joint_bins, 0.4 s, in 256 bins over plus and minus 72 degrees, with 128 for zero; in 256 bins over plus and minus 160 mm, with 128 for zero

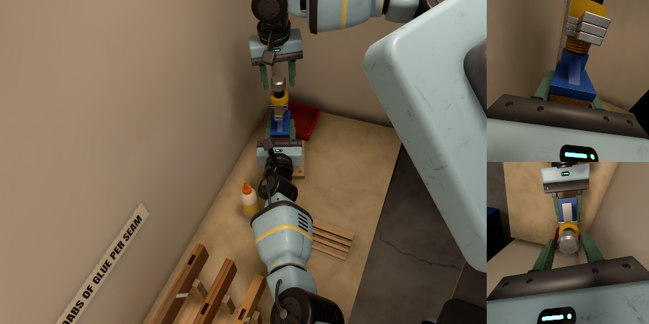R joints 135 20 -116 51 117 -91 77, 640 -235 316, -1 -1 -100, 78 63 -1, 50. L joints 78 -9 -69 47 -4 10 53, 638 -228 174, 51 -86 0, -86 -51 1, 48. Torso joints 444. Base. Camera 238 327 903, 45 -43 -78, -80 -58 -13

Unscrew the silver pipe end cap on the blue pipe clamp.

132 126 117 128 137 132 216 116 128 128 128 128 128 128 128 78 127 128 128 128
